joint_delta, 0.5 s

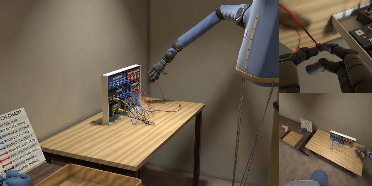R joints 25 97 -63 94 -13 -4 46, 631 -886 1019, 63 -10 -77, 58 72 38, 0, tips 0 -30 166, 15 -3 168, -15 -25 119. Torso joints 918. Base. Camera 826 1847 1573, -4 -97 -23, -100 4 0

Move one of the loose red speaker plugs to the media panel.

R530555456692493296588501t500512496i500480485m500500500 T501 B500500500
